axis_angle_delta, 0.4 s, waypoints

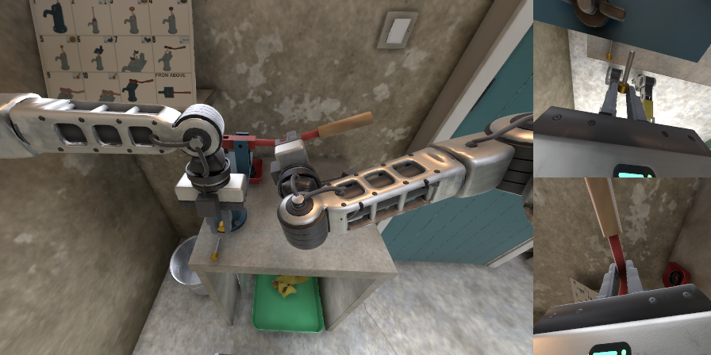R 488 -36 282, 100 1 0, 0 -34 -94, 15. L 344 109 160, -9 0 -100, 1 -100 0, 16. Base. Head 3 41. Camera 124 4 493, 75 4 -66, 5 -100 0

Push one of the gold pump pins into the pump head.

right position: 0.0 0.0 0.1; rotation: -0.93 -0.11 0.36 0.3; gripper: 0.0
left position: 1.8 -1.4 9.9; rotation: -0.96 -0.28 0.07 9.0; gripper: 0.0
base: 0.0 0.0 0.0
head: 0.0 -0.1
